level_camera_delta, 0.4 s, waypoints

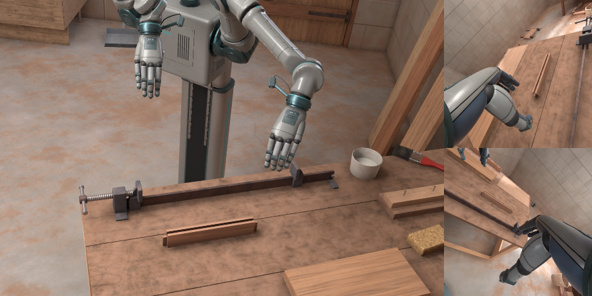R -128 803 1346, 0 100 0, 9 0 -100, 93, tips 15 -10 122, 21 103 119, 4 105 123, -13 105 119, -28 101 98. L 206 856 1114, -5 100 0, 39 2 92, 70, tips 15 -5 122, 21 -92 122, 4 -89 123, -12 -91 119, -28 -93 103. Camera 1062, 5 60 80, 100 -8 0

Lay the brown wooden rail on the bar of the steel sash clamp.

R499500500500500500500 L445536461501470513477t500490500i500512501m500512500r500513500l501506503
